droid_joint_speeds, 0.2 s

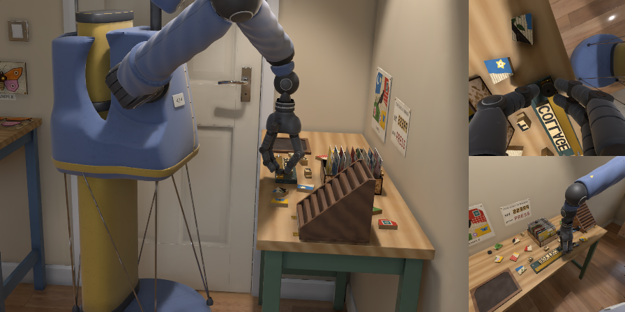R joints 127 34 -118 137 -65 17 23, 528 -134 873, 0 0 -100, -97 26 0, 24, tips 0 -24 176, 15 22 178, -15 23 178. Torso joints 512. Base. Camera 824 -1874 1414, -24 93 -28, 97 26 3

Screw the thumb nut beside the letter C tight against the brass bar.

[0.03, -0.03, -0.05, 0.00, 0.05, 0.00, -1.80, 0.84, 0.000, 0.000, 0.000, 0.000, 0.000, 0.000, 0.000, 0.000, 0.000, 0.000, 0.000, 0.000, 0.00]
